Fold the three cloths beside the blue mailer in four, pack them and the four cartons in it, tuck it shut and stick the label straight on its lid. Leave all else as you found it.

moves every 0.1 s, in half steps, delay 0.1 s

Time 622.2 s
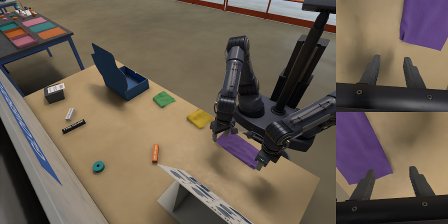C545 R556698396501600501408501461058e579608464 L593697355500600501571499570039e664613379

R510498505 L514494498498500501500
R508498504500504500503 L512494498
R506498504 L508496499
L506498500
hold
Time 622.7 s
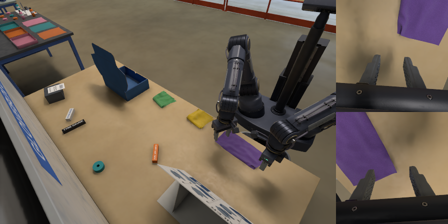C545 R558698397500600500406500465058e580607465 L597695355500600500571500570039e667612379

R503500501500500500503
hold
hold
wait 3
R503498501500504500500 L503498501
R506498500500506500504 L506498498
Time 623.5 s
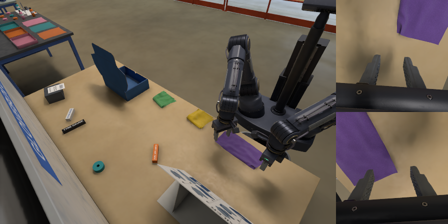C545 R558698397500600501406501465061e580607465 L597695354500600500571500570039e667612379

R513500500498512501500 L509498495
R516500499498518501509 L513498494
R520502498500524500500 L516496493
R524504496501530502515 L520496489
R527506498501532502500 L521496487
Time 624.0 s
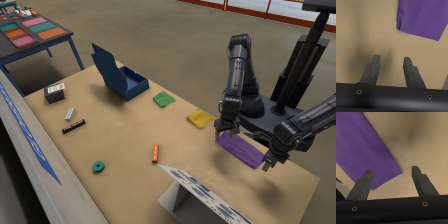C545 R561698396500600500402500478070e582607465 L599695353500600500571500570039e669611379

R528506497500534500506 L521496487
R528508497500534500500 L523496488
R527510498500534500506 L522496489
R527512498500534500500 L522496489
R526512496500534500505 L521496487
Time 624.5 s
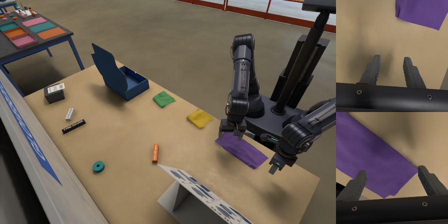C545 R569701395500600500401500514088e586606462 L605694349500600500571500570039e674610379

R526512496498534501500 L523496486
R526512496498534501504 L523496488
R527512498500534500500 L522496489
R526514496500532500500 L521498487500498500497
R528516495500532500500 L521496487
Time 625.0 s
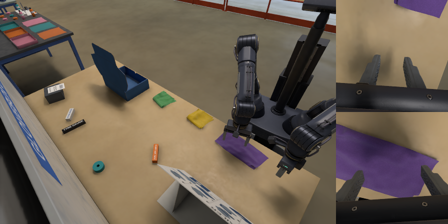C545 R576704394500600500409500542097e589605460 L611693345499600500571500570039e677609378

R530516494500534500503 L522496489500500500500
R524518496500532500500 L522496489
R520522498498532501500 L520496489
R512524498497524499500 L516496491
R504524501499516498500 L513498494
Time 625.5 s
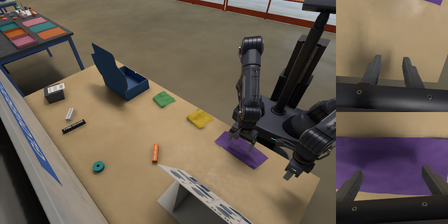C545 R583710392499600500428500570100e593606455 L616693341499600500571500570036e681609378

R501524502 L509498495
R503518501 L506498498
hold
R501502502
L501498502
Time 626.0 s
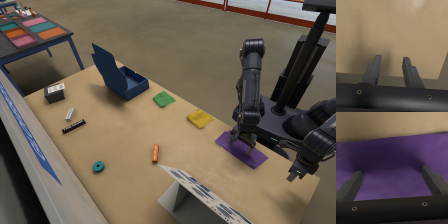C545 R583715392500600500432500573100e593607452 L618693340500600500571500570036e682609378

hold
hold
R501502502
R501508502501500502500
R499508503
R500504500
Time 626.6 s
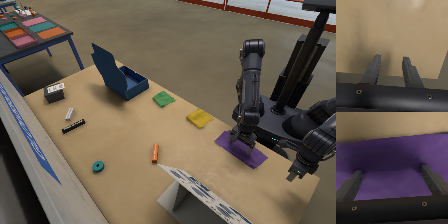C545 R583717392499600500432499573100e593607451 L618693340500600500571500570036e682609378

R501504502
R501504502
R501504502
hold
hold
R501504502
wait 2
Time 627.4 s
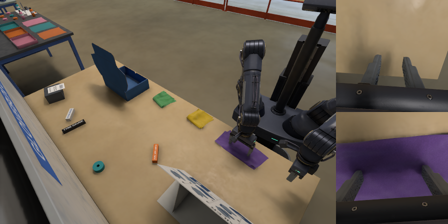C545 R583717392500600500432500573100e593607451 L618693340500600500571500570036e682609378

hold
R499504504502502499500
R499504504502504499500
R499504504500506500500
R501504504500510500500
R501504502501512502500
R499504503500514500500
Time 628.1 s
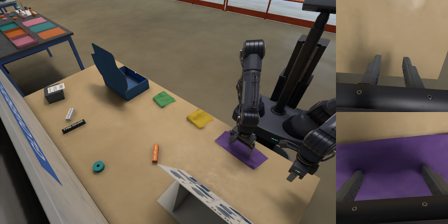C545 R583717392500600500435500576100e593607451 L618693340500600500571500570036e682609378

R499504504502516499500
R499502504502518499500
R499504504500520500500
R499504504501522502500
R499504504501524502500
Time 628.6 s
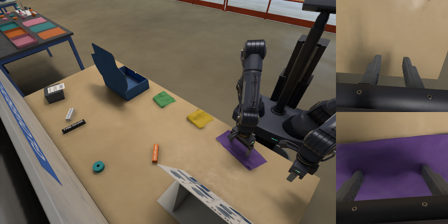C545 R582717392500600500449500586100e595607450 L618693340500600500571500570036e682609378

R499504504500524500500
R499502504502524499500
R499504504502524499500
R499504504500524500500
R499504504501526502500
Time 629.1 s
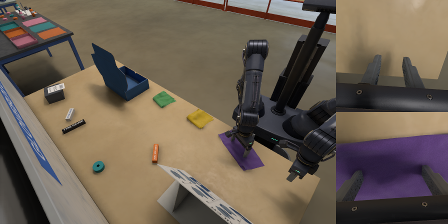C545 R582717393500600500467500594100e596607450 L618693340500600500571500570036e682609378

R499504504501526502500
R499504504500524500500
R500504506502524499500
R502504508502524499500
R502504508500524500500
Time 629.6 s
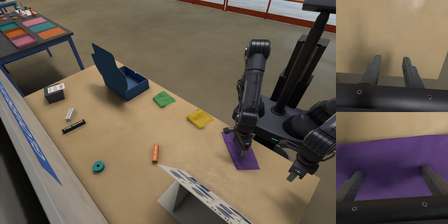C545 R582717393500600500491500600100e599606449 L618693340500600500571500570036e682609378

R501502508500526500500
R501504508502524499500
R502504506502524499500
R502504508501526502500
R502504508501524502500
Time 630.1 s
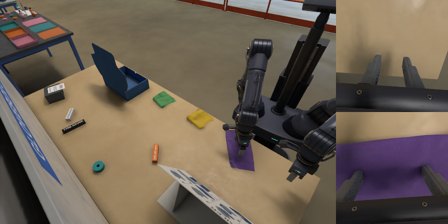C545 R582717394500600500512500599100e600606449 L618693340500600500571500570036e682609378

R502502508502524499500
R502504506502524499500
R500504506500524500500
R501504508500524500500
R502504508502526499500
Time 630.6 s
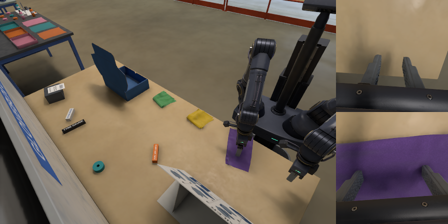C545 R582717395500600500533500594100e603606449 L618693340500600500571500570036e682609378

R502504508502526499500
R502504508500524500500
R501504508500524500500
R502504508502524499500
R502504506502522499500
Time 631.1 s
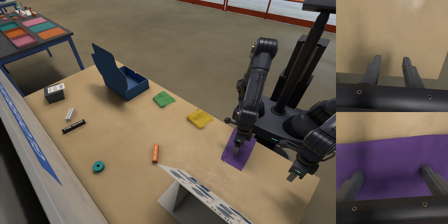C545 R582717396500600500555500583100e606606449 L618693340500600500571500570036e682609378

R502504506500520500500
R502504506500516500500
R502502506502514499500
R502502506502512499500
R501504504500510500500
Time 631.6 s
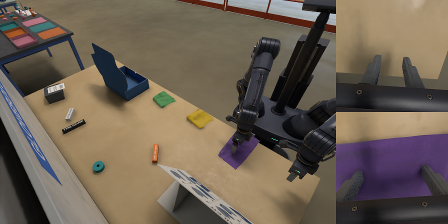C545 R583717397500600500567500574100e607605449 L618693340500600500571500570036e682609378

R501504504500508500500
R501504504502506499500
R501504504
hold
hold
